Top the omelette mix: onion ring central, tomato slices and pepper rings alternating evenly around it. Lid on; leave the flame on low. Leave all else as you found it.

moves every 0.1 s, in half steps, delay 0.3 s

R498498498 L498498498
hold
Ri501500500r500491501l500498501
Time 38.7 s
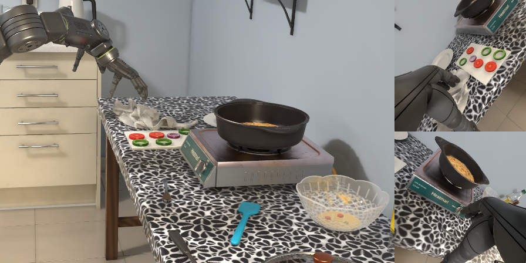C517 R454610697500600500600500500081t513490603i518589604m503590605r489590602l476588586e399555628 L407614804500600500400500499080t513510603i518411604m503410605r489410602l476412586e319603822

Rm501500500r500464495l502480506
Ri502500500m502500500r502446473l505455497
Rr502455456l506447474
Rl504465460
hold
Rl500501485
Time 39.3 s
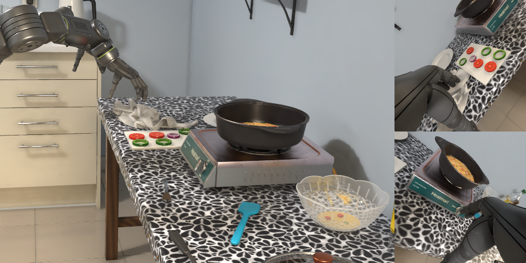C517 R454610697500600500600500500081t513490603i519589604m504590605r489556597l478568591e399555628 L407614804500600500400500500080t513510603i518411604m503410605r489410602l476412586e319603822

Ri500499500r500500495l500500496
R490504506500494500500t500506501i500492501m500494500l500500498
R478514520500482500500t500510501m500490500
R464524536500470500500t500508501i500493501m500495500
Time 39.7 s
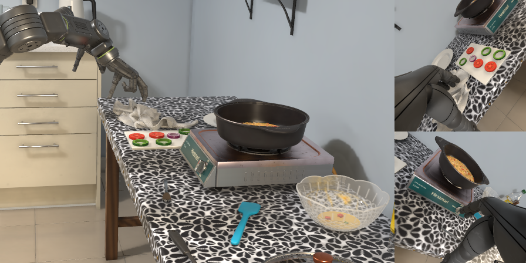C517 R454610697500600500600500500081t513489603i520589604m505590605r491533559l482533552e399555628 L407614804500600500400500500080t513510603i518411604m503410605r489410602l476412586e319603822

R455530549500460500500t500505500m500495500
R451534555500456500500t500506501i500496500m500497500
R449534559502454500500t500518501i500491501m500490500r500501498l501500498
R449536559502454500500t500504500i500499500m500498500r500501500l501500500
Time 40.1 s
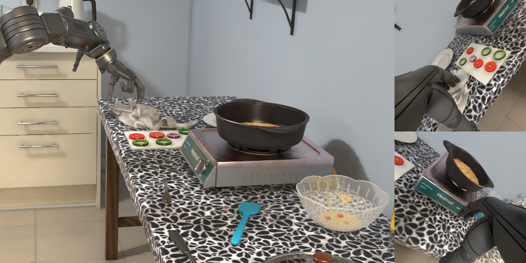C517 R451612700500600500600500509071t513498604i520581605m505582605r491533555l482533550e399556628 L407614804500600500400500500080t513510603i518411604m503410605r489410602l476412586e319603822

R447536559502454500500t500496499i500502500m500501500
R449536557502454500500r500500501l500500501
R447534557502454500500m500502500
R445536561500456500500
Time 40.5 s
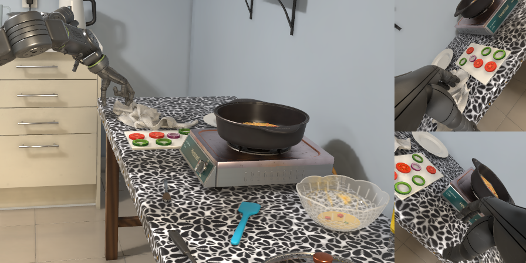C517 R443619711500600500593500536053t513509606i520574606m505575605r491534554l482533549e402559630 L407614804500600500400500500080t513510603i518411604m503410605r489410602l476412586e319603822

R441540567500458500500
R437544571500458502500e513524552
R435546575502456500500
R439542569502454500500
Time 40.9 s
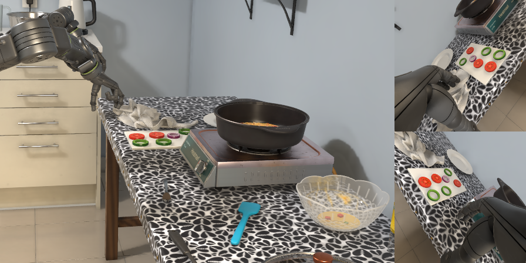C517 R434625722500600500579500561066t513500604i520579606m505579605r491534555l482533550e404563634 L407614804500600500400500500080t513510603i518411604m503410605r489410602l476412586e319603822

R451534555502454500500
R466522536502460500500
R480510518502468500500
R490504506502480500500
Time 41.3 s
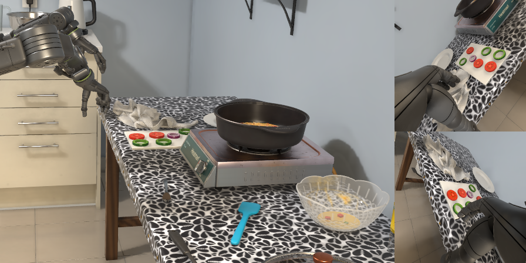C517 R423633735500600500560500580067t513500604i520579606m505579605r491534555l482533550e406568644 L407614804500600500400500500080t513510603i518411604m503410605r489410602l476412586e319603822

R496500500
R498498498500496500500
hold
hold
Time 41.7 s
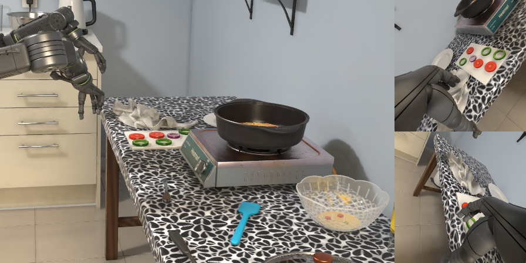C517 R419636740500600500542500591067t513500604i520579606m505579605r491534555l482533550e408572646 L407614804500600500400500500080t513510603i518411604m503410605r489410602l476412586e319603822

hold
B502500501
B509500505
R500500498 B518499511
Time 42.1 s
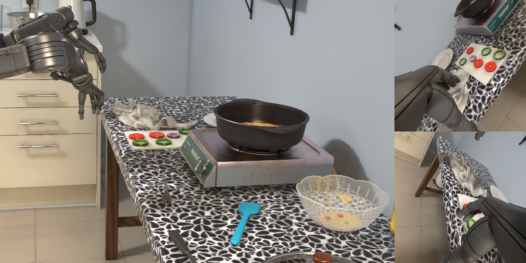C517 R419636741500600500540500592067t513500604i520579606m505579605r491534555l482533550e408572646 L407614804500600500400500500080t513510603i518411604m503410605r489410602l476412586e319603822

B527499517
B535499521
B543499526
B550499530
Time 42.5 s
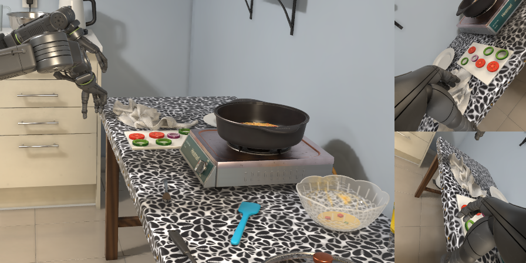C517 R422636743500600500538500592067t513500604i520579606m505579605r491534555l482533550e412572647 L409614806500600500400500497080t513510603i518411604m503410605r489410602l476412586e320603822

B555499533
B558499535
B561499537
B563499538
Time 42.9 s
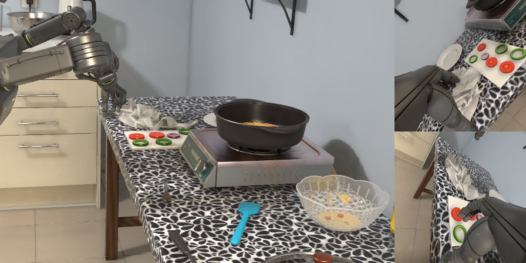C517 R437636751500600500531500595067t513500604i520579606m505579605r491534555l482533550e433572655 L419614813500600500401500489080t513510603i518411604m503410605r489410602l476412586e328603822

B563499538
B562499538
B559499536
B556499534
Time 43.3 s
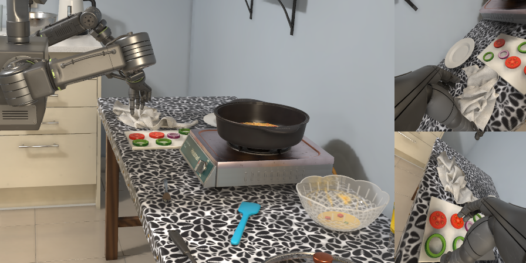C517 R457636764500600500520500598067t513500604i520579606m505579605r491534555l482533550e462572668 L432614824500600500402500478080t513510603i518411604m503410605r489410602l476412586e340603823

B550499530
B544499527
B537499522
B529499518
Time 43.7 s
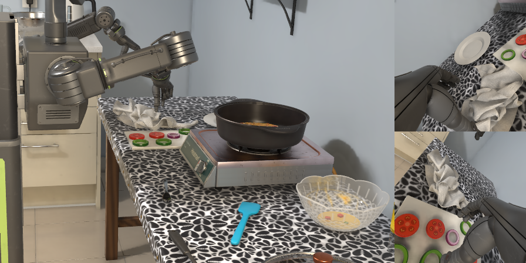C517 R474636779500600500510500600067t513500604i520579606m505579605r491534555l482533550e490572684 L442614836500600500405500468080t513510603i518411604m503410605r489410602l476412586e352603825

B520499513
B511499507
hold
hold
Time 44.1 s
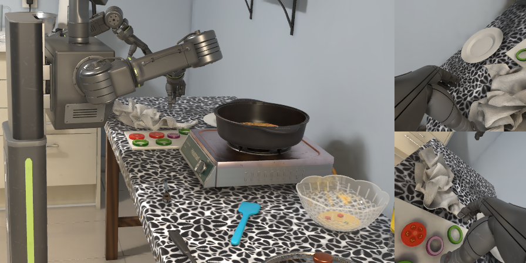C517 R483637788500600500503500600067t513500604i520579606m505579605r491534555l482533550e506572696 L448614843500600500407500463080t513510603i518411604m503410605r489410602l476412586e359603827

hold
hold
hold
R502516498500498500500
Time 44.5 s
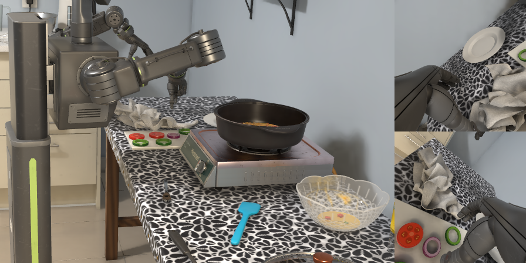C517 R483636789500600500503500600067t513500604i520579606m505579605r491534555l482533550e509572698 L448614843500600500408500462080t513510603i518411604m503410605r489410602l476412586e360603827

R500536498500496500500
R500562500500494500500
R502580502500492500500
R502588500500490500500
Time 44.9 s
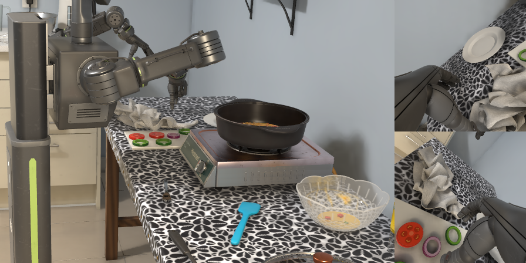C517 R484637789500600500503500600067t513500604i520579606m505579605r491534555l482533550e509573698 L449614844500600500408500462080t513510603i518411604m503410605r489410602l476412586e360603827

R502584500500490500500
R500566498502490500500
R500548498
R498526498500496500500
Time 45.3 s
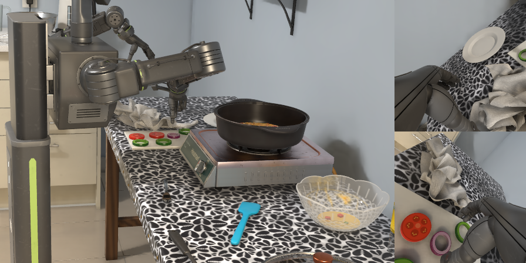C517 R484650790500600500498500600067t513500604i520579606m505579605r491534555l482533550e510581700 L449614844500600500408500462080t513510603i518411604m503410605r489410602l476412586e360603827

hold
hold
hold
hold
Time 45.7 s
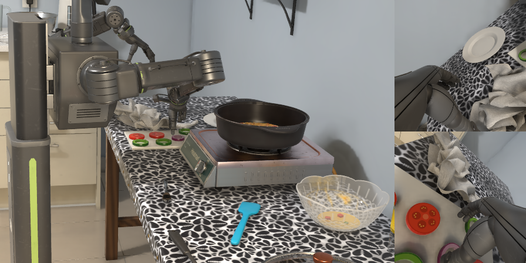C517 R485660790500600500493500600067t513500604i520579606m505579605r491534555l482533550e511587701 L449614844500600500408500462080t513510603i518411604m503410605r489410602l476412586e360603827

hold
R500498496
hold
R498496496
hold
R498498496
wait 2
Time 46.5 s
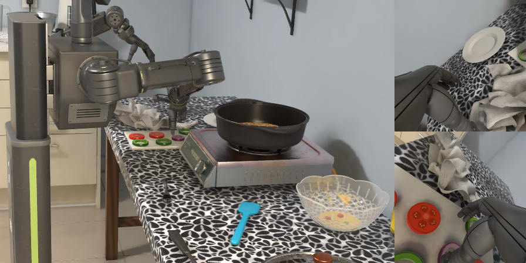C517 R485660790500600500493500600067t513500604i520579606m505579605r491534555l482533550e511587701 L449614844500600500408500462080t513510603i518411604m503410605r489410602l476412586e360603827

R512498484
R524496470
R530500462
R526506466502500500500
R516506478
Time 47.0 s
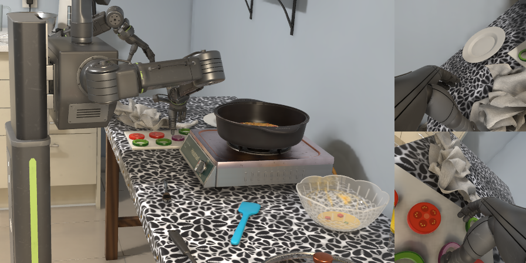C517 R485660789500600500493500600067t513500604i520579606m505579605r491534555l482533550e511587701 L449614844500600500408500462080t513510603i518411604m503410605r489410602l476412586e360603827

R508504490
hold
hold
hold
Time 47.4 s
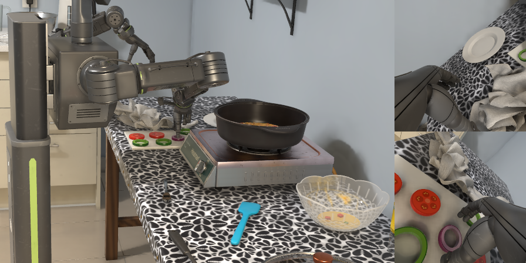C517 R490661783500600501493499600067t513500604i520579606m505579605r491534555l482533550e514587695 L449614844500600500408500462080t513510603i518411604m503410605r489410602l476412586e360603827

R498512498t500504500i500499500m500497500
R498526498498500498500t500510500i500493500m500492500
R498526498t500513500i500490500m500488500
R498512498t500513500i500490500m500488500
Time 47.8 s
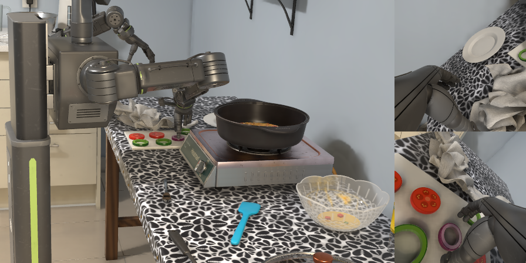C517 R490661783500600500493500600067t513500604i520579606m505579605r491534555l482533550e514587694 L449614844500600500408500462080t513510603i518411604m503410605r489410602l476412586e360603827

Rt500511500i500490500m500488500
R498500496t500510500i500489500m500488500
Rt500497500i500488500m500500499
Rt500501499i500499499m500499499
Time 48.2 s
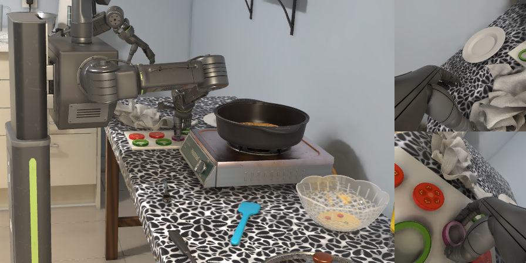C517 R490665783501600500493501600043t513513604i520569606m505567605r491534555l482533550e513589696 L449614844500600500408500462080t513510603i518411604m503410605r489410602l476412586e360603827

R500494496t501507499i500499499m500498499r500500499l500500499
R500486496t501511499m500496499r500500497l501500498
R498466498
R498452498i499496499m500495499l501500498e498464496
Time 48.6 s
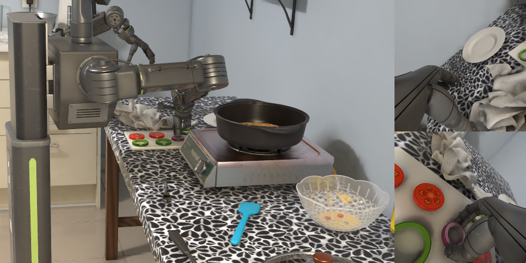C517 R490665783501600500493500600040t512511604i520563606m505565605r491534555l482533550e513589696 L449614844500600500408500462080t513510603i518411604m503410605r489410602l476412586e360603827

R502440496500506500500r500500498l500500498e498456492
R506434490500514500500r500500498l500500498e500456484
R518422474500522500500i500497500r500500498l500500498e504450466
R531410458500528500500e505442448
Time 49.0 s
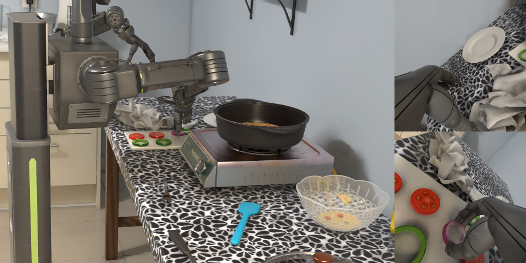C517 R490659783501600499493501600037t513515604i520564605m505564605r492534553l483533548e513586695 L449614844500600500408500462080t513510603i518411604m503410605r489410602l476412586e360603827

R543404441500528500500r500500498l500501498e505434430
R551406431500528500500e503438418
R555410425500526500500e501446412
R559416423500528500500e497452408
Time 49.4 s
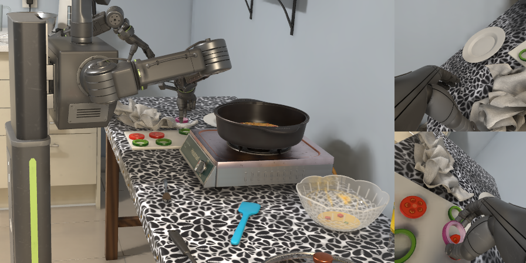C517 R493645778501600500507500600037t513515604i520564605m505564605r492534551l482533546e514577689 L449614844500600500408500462080t513510603i518411604m503410605r489410602l476412586e360603827

R563420419500528500500r500501499l500501499e493458406
R565422417500528500500
R567426413498528500500
R569434411498528500500
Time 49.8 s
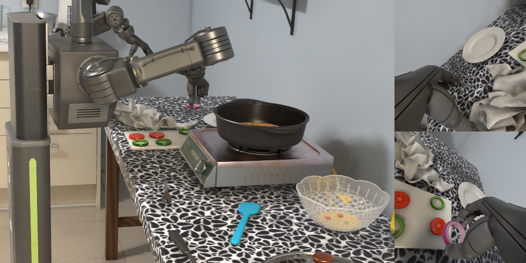C517 R503629766501600500524500597037t513515604i520564605m505564605r492534549l482534544e514567674 L449614844500600500408500462080t513510603i518411604m503410605r489410602l476412586e360603827

R571442407498530500500
R575450405500532500500
R577460401500534500500e477500416
R579472399500532500500e475506420
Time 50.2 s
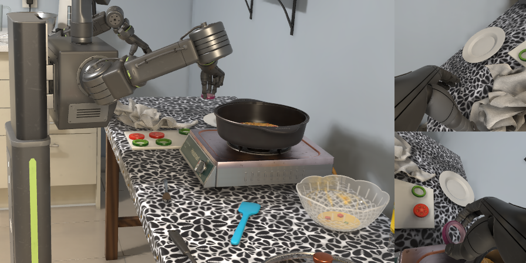C517 R515616751500600500540500592037t513515604i520564605m505564605r492535548l482535544e512562656 L449614844500600500408500462080t513510603i518411604m503410605r489410602l476412586e360603827

R581480399498528500500e477514426
R581488399498524500500e479524428
R579492401498522500500e479526436
R571496409498522500500e479520446
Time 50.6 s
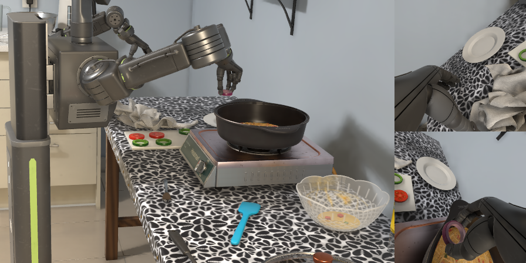C517 R529610733500600500557500582037t513515604i520564605m505564605r492535548l482535544e507562640 L449614844500600500408500462080t513510603i518411604m503410605r489410602l476412586e360603827

R553496431500522500500e486514464
R533496456500520498500
R516498478500514498500
hold
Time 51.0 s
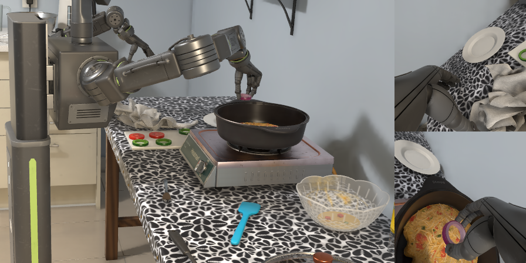C517 R542608717500600500568500573037t513515604i520564605m505564605r492535548l482535544e503566629 L449614844500600500408500462080t513510603i518411604m503410605r489410602l476412586e360603827

hold
hold
hold
hold
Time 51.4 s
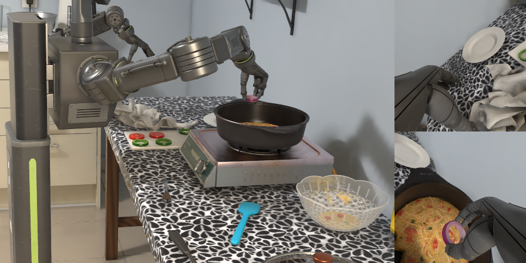C517 R545608713500600500574500568037t513515604i520564605m505564605r492535548l482535544e502567626 L449614844500600500408500462080t513510603i518411604m503410605r489410602l476412586e360602827

R510508508
R524520520
R538540534
R544558537
R536576530
R522586518
